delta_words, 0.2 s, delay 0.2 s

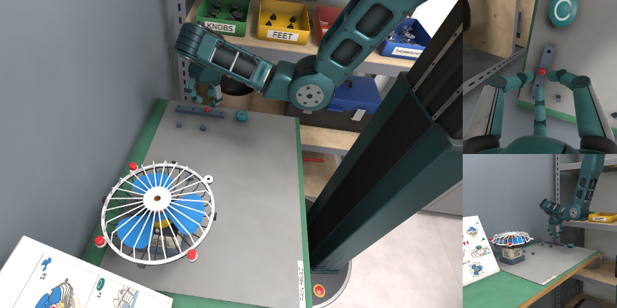R -33 507 625, 1 99 12, -36 12 -93, 28, tips 0 -22 152, 19 11 152, -19 11 152. Base. Camera 578, 6 77 63, 100 -8 0

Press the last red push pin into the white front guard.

R down 12 near 1 tipnear 7 ccw 1 open 1t500500500i500500500m500500500 B500500500
